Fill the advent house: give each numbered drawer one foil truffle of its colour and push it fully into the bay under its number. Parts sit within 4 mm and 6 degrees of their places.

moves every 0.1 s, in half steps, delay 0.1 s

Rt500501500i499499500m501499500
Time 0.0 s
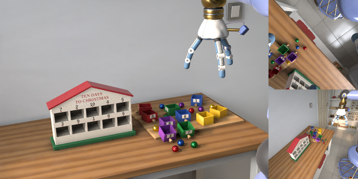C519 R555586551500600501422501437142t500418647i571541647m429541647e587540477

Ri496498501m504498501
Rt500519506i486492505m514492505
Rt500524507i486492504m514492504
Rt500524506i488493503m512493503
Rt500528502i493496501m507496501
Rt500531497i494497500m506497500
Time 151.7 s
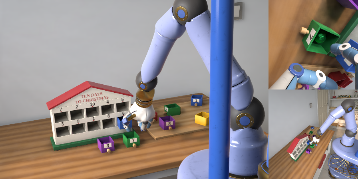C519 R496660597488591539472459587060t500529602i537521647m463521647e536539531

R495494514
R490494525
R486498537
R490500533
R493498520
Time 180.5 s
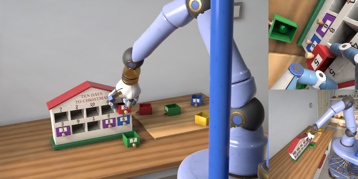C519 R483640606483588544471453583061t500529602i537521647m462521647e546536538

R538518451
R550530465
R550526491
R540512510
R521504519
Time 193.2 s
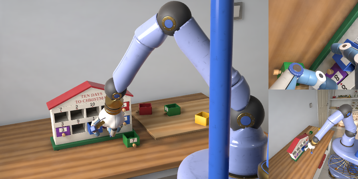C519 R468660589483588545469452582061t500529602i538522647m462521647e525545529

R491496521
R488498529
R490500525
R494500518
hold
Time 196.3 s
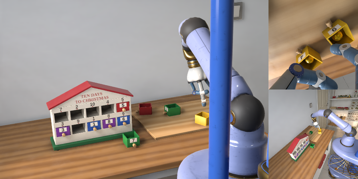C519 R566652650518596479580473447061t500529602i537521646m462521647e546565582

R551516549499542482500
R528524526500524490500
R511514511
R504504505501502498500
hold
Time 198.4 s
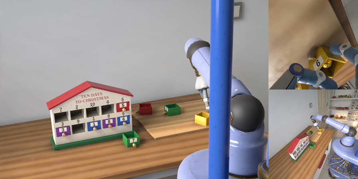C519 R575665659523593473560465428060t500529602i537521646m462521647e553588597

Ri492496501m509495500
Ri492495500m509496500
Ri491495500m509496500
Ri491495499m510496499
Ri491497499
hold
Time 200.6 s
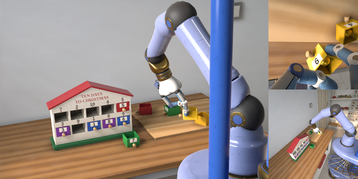C519 R535650613539592498592462508049t500529602i531515649m470515648e532547550

R409498405496436502500
R405500414497436500500
R404502428499438502500
R400504440499438502500
R401506449499440502500
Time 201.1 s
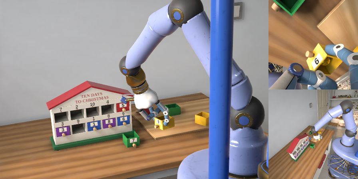C519 R509649590533592519572462559048t500529602i531515649m470515648e534540533

R400506459500442500500
R400506466500442500500
R402506470500442500500
R405506472500442500500
R404506474500442500500
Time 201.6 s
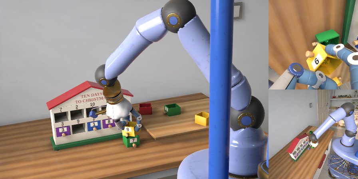C519 R482651579519592534530462588049t500529602i531515649m470515648e527543527

R404508477499442502500
R406506481496444505500
R410504486497444508500
R423504499500454510500
R437506512503466512500
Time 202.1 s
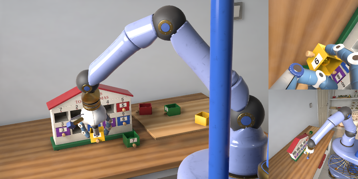C519 R456653573498593537482463591049t500529602i531515649m470515648e521548528

R459504527503480510500
R476500532501490506500
R490500523
hold
hold
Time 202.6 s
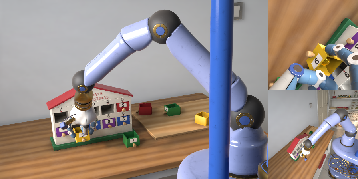C519 R445654578487592537468461586048t500529602i531515649m470515648e518551532

hold
R502498501
hold
R502498501
R500498503
hold
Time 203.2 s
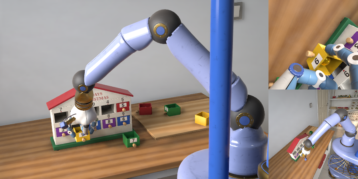C519 R445654578486592537468460586048t500529602i531515649m470515648e518551532

hold
hold
R498498509502498501500
R494498518502496501500
R492500524502496501500
R492500524
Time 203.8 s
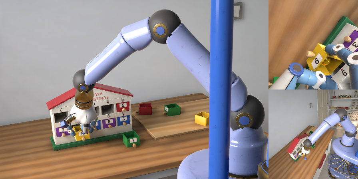C519 R445653581485592537467460585049t500529602i531515649m470515648e518551533

R492498524
R492500524
R490500525
R492500524
R495498514
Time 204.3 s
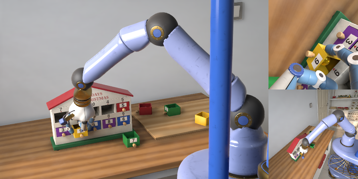C519 R442654587485591538467459585049t500529602i531515649m470515648e517554537

hold
hold
hold
hold
hold
R500500500
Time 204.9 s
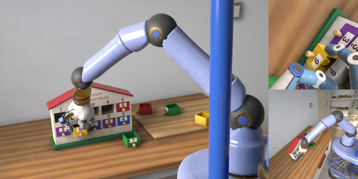C519 R442653589485591538467459585049t500529602i531515649m470515648e516554538

hold
hold
R500500500
hold
hold
Ri510506500m490506500
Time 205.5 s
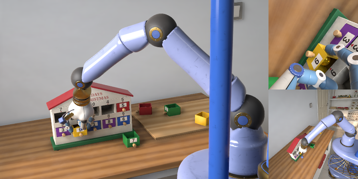C519 R442654589485591538467459585049t500529602i531515649m470515648e516554538

hold
Ri510506500m490506500
Ri504503499m495503499
Ri499501499m500501499
Ri497500499m503501499
Ri497500499
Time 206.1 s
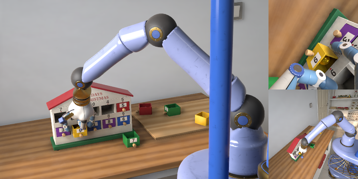C519 R442654589485591538467459585063t500529602i540522648m460521648e516554538

Ri498500499m502500499
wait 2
R508502476
R521506453
R539520449
R550534465
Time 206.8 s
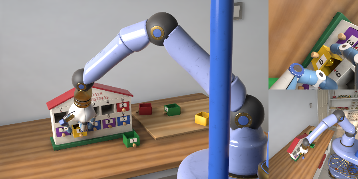C519 R444654584484591538467459585060t500529602i537521647m463521647e517552535

R550530491
R539512512
R521502521
R504498521
R495496514
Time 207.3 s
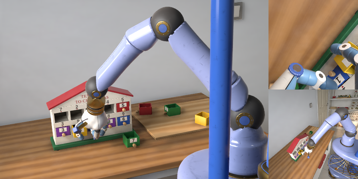C519 R454660582484591538467459585060t500529602i537521647m463521647e521549533

R495496514
R493496522
R488498531
R489500527
R494500518
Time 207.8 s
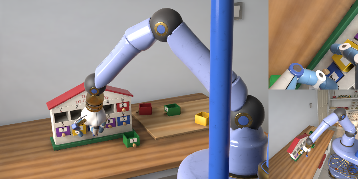C519 R452659588485591538467459585060t500529602i537521647m463521647e520551536

R495498509
hold
hold
Ri500501500
R502498497
R507494485
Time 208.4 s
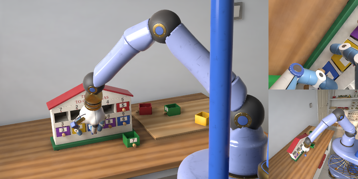C519 R451659590485591538467459585060t500529602i537521647m463521647e519552538

R516490472
R544482473498500499500
R574478486498502499500
R595478518496504499500
R604484545496504499500
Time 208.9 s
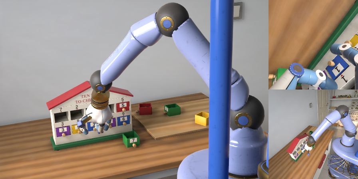C519 R460655586485591537467460585060t500529602i537522647m463521647e526545534

R609486559496506499500
R609486559495506496500
R612484558495506496500
R610486560496506499500
R608486560496506499500
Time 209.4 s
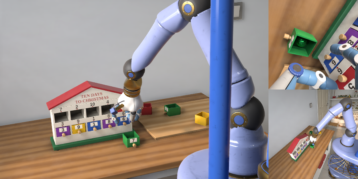C519 R489651599487593535470463588060t500529602i537522647m463521647e543537539

R603486566494506498500
R589488578490510497500
R569492594488516496500
R534498610484522495500
R501502620482526494500
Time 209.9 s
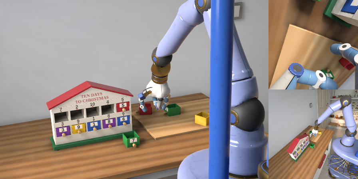C519 R514648619491595529478470593060t500529602i537522647m463521647e554536547

R474508626482526494500
R460512621486522495500e456588603
R450514608492514497500
R449518589498508499500
R460524558
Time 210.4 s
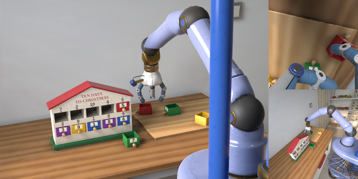C519 R509650650500599514496486599060t500529602i537522647m463521647e544557574

R476526532
R487516513
R495506504
hold
hold
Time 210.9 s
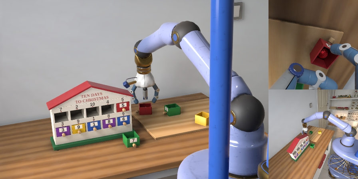C519 R503655659500599515498485599060t500529602i537522647m463521647e540567581

Ri504502500m496502500
hold
Rm497502500
hold
hold
hold
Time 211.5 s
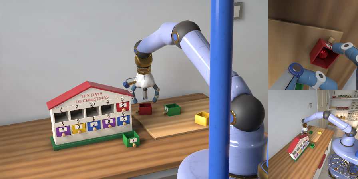C519 R503655659500599515498485599065t500529602i540524647m460523647e540567581

hold
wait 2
R501512498
R501524498
R500532500
R500532500
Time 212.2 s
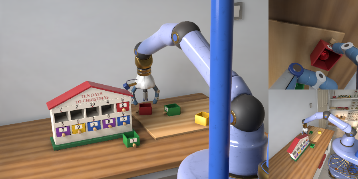C519 R503658658500599515498485599065t500529602i541524647m460523647e539568581

R501524498
R500514500
R500506500
hold
hold
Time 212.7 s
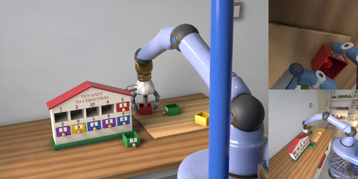C519 R503663658500599515498485599065t500529602i541524647m460523647e539570582

hold
Ri492495500m509495500
Ri491494500
Ri491494500m509495500
Ri491495500m509495500
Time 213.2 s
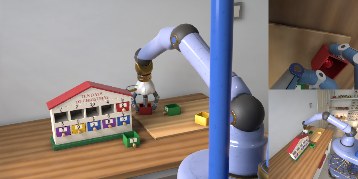C519 R503663658500599515498485599056t500529602i535519647m466519647e539570582

Ri490496500m509496500
Ri490497499m510496499
Rm510497499
hold
hold
Rm510498498
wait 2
R500484500
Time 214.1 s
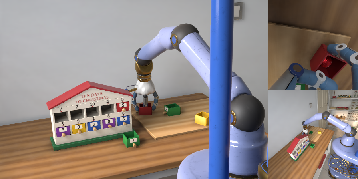C519 R503663658500599516498484599054t500529602i534518648m467517648e539570582

R501466498
R505446494497496500500
R511438483496488502500
R521450463499476502500
R535470438501462498500
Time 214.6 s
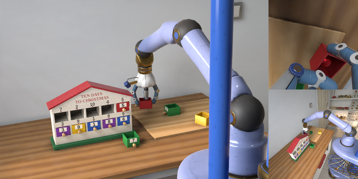C519 R504653657498599514494486599053t500529602i534517648m467517648e541564579

R546482417496446495500
R556488401493436492500
R558492395493430492500
R556494394496428492500
R550496395496428495500
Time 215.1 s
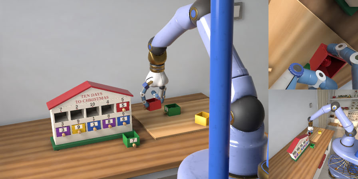C519 R516648635496599511447488584053t500529602i534517648m467517648e554546565

R538496395496430499500
R514500397497432508500
R487506402498440516500
R453506413499452514500
R425506424500462507500
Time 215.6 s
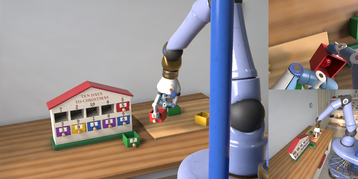C519 R521648607486599507408485537053t500529602i534517648m467517648e565535549

R405506440498474503500
R397504446499482502500
R397504451499486502500
R395504452499486502500
R399508455497486500500
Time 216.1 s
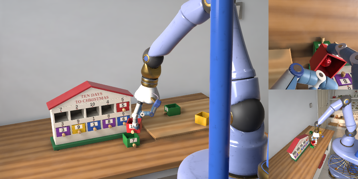C519 R497649590482598503403482514053t500529602i534517648m467517648e558536549

R409514460497488498500
R435528473496492495500
R458540483496496492500
R480550493500498497500
R496554499504498505500
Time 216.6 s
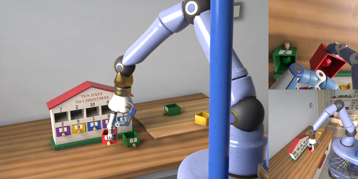C519 R477655581487599498401487506053t500529602i534517648m467517648e544543555

R503544500505500509500
R503530500503500510500
R503514500502500507500
hold
hold
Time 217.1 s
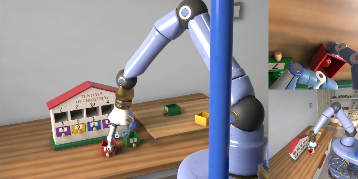C519 R476665581481598501402481505053t500529602i534517648m467517648e541546558

hold
Ri508504500m492504500
Ri511506500m489506500
Ri512507500m488507500
Ri506504499m494504499
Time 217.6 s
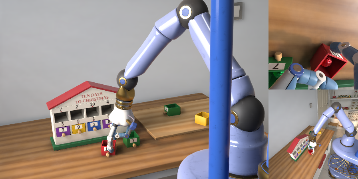C519 R476665581481598501402481505064t500529602i541521648m460521648e541546558

Ri499501499m501501499
Ri496500499
Rm503500499
hold
Ri499500500
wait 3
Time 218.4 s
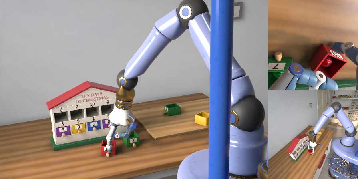C519 R476665581481598501402481505066t500529602i541523647m459523647e541546558

R500482500
R498466499500504500500
R495464494502526497500
R490472487505550496500
R485484483508570496500
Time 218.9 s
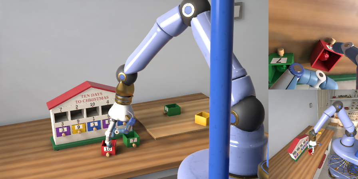C519 R476660581482598503402482512066t500529602i541523647m459523647e542543554

R483494482511584499500
R480500480514590501500
R481500478516590505500
R481500478518588509500
R482500481520586513500
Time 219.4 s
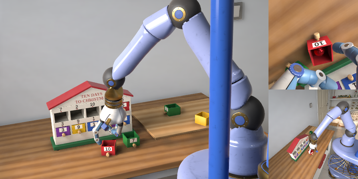C519 R471658576492597523436478574066t500529602i541523647m459523647e532542537

R483502482521578516500
R485502483521568516500
R490500487516550512500
R493500492510532510500
R497500498505516506500
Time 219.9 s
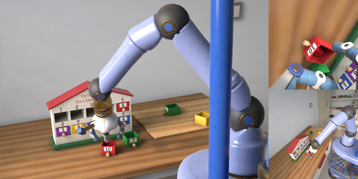C519 R468658572501591540496460591066t500529602i541523647m459523647e523546522

hold
hold
hold
R500512500
R500526500
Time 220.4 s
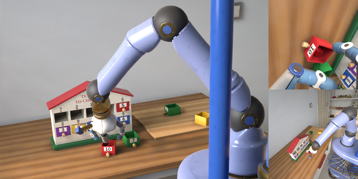C519 R467658572502591542504458591066t500529602i541523647m459523647e522547520

R500536500501498498500
R500536500
R498526499
R500514500
R500506500
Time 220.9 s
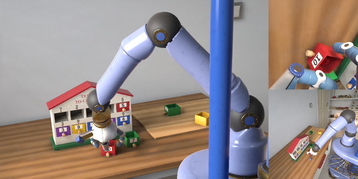C519 R467666572502590543503457590066t500529602i541523647m459523647e517551520

hold
hold
hold
Ri491495499m510494500
Ri490495500m509495500
